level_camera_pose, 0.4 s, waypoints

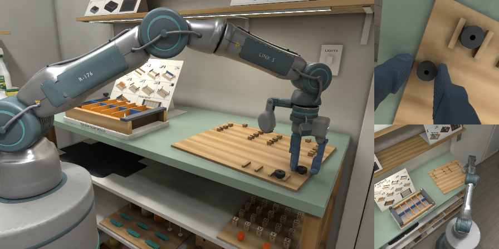R 309 333 670, 0 100 0, -81 0 59, 36. Base. Camera 359, 0 30 95, 100 -1 0
R577583418500600500419500559036 B500500500

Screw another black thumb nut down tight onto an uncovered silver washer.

R577584418500600500419500559000
